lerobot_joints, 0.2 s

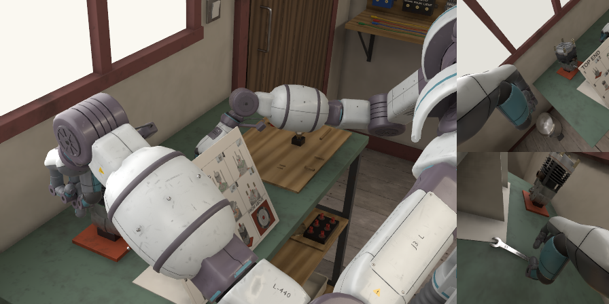R joints 36 39 -26 95 64 -64 -30, 677 -234 36, 2 4 -100, 63 77 5, 11, tips 24 36 133, 26 80 135, 9 54 93. L joints 57 64 -19 98 81 -83 -11, 678 474 401, 0 0 -100, -87 50 0, 0, tips 29 -55 100, 26 -61 154, 8 -55 93. Torso joints 539. Base. Camera 178 1207 1038, 25 -82 -51, -95 -31 3
{"right_j1.pos": 35.8, "right_j2.pos": 39.1, "right_j3.pos": -26.2, "right_j4.pos": 95.2, "right_j5.pos": 63.8, "right_j6.pos": -63.7, "right_j7.pos": -30.1, "right_grip.pos": 9, "right_thumb_x.pos": 24.0, "right_thumb_y.pos": 35.7, "right_thumb_z.pos": 133.2, "right_index_x.pos": 26.0, "right_index_y.pos": 80.5, "right_index_z.pos": 135.1, "right_middle_x.pos": 8.8, "right_middle_y.pos": 54.0, "right_middle_z.pos": 93.0, "left_j1.pos": 57.4, "left_j2.pos": 64.0, "left_j3.pos": -18.9, "left_j4.pos": 98.2, "left_j5.pos": 80.5, "left_j6.pos": -82.8, "left_j7.pos": -10.7, "left_grip.pos": 0, "left_thumb_x.pos": 29.4, "left_thumb_y.pos": -54.9, "left_thumb_z.pos": 99.7, "left_index_x.pos": 26.0, "left_index_y.pos": -60.5, "left_index_z.pos": 154.0, "left_middle_x.pos": 8.3, "left_middle_y.pos": -54.8, "left_middle_z.pos": 93.0, "t1.pos": 539.2, "forward.pos": 0.0, "left.pos": 0.0, "turn_left.pos": 0.0}

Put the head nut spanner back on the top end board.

{"right_j1.pos": 35.2, "right_j2.pos": 38.8, "right_j3.pos": -26.6, "right_j4.pos": 94.2, "right_j5.pos": 63.0, "right_j6.pos": -62.5, "right_j7.pos": -31.1, "right_grip.pos": 9, "right_thumb_x.pos": 23.9, "right_thumb_y.pos": 35.9, "right_thumb_z.pos": 132.9, "right_index_x.pos": 25.2, "right_index_y.pos": 80.5, "right_index_z.pos": 135.3, "right_middle_x.pos": 9.0, "right_middle_y.pos": 54.0, "right_middle_z.pos": 93.2, "left_j1.pos": 57.4, "left_j2.pos": 64.0, "left_j3.pos": -18.9, "left_j4.pos": 98.2, "left_j5.pos": 80.5, "left_j6.pos": -82.8, "left_j7.pos": -10.7, "left_grip.pos": 0, "left_thumb_x.pos": 29.6, "left_thumb_y.pos": -55.4, "left_thumb_z.pos": 99.8, "left_index_x.pos": 25.7, "left_index_y.pos": -59.8, "left_index_z.pos": 154.0, "left_middle_x.pos": 8.3, "left_middle_y.pos": -54.8, "left_middle_z.pos": 92.9, "t1.pos": 539.1, "forward.pos": 0.0, "left.pos": 0.0, "turn_left.pos": 0.0}
